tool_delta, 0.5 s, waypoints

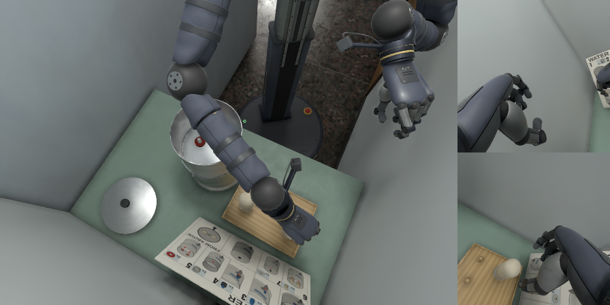R 144 780 72, 1 100 0, 83 -1 -56, 41, tips 15 8 124, 15 86 125, 6 44 74, -10 40 66, -21 39 60. L 313 554 247, 7 86 -50, -13 50 85, 25, tips 17 -19 107, 16 -75 108, 6 -44 74, -10 -40 66, -21 -39 59. Base. Camera 995, -6 94 34, 100 6 0

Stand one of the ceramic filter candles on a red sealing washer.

R498508606501500486501t500500500i500500499m500500500r500500500l501500499 L500500500500500500499t500500500i500500500m500500500l500500499 B500500500
